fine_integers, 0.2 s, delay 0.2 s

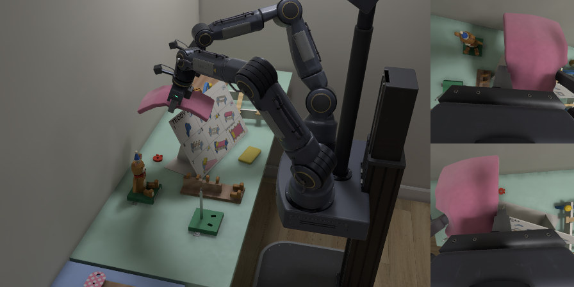R 570 -131 297, 34 15 -93, 4 -99 -14, 0. L 564 10 299, 35 -12 -93, 4 -99 14, 0. Base. Camera 77 1445 1191, 19 -80 -57, -97 -23 0
57022,-13089,29704,-29483,-284,-5185,0,56384,951,29869,29628,956,5359,0,0,0,0

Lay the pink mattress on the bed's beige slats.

57024,-13072,29708,-29478,-279,-5183,0,56382,924,29879,29619,949,5362,0,-4,-644,-181
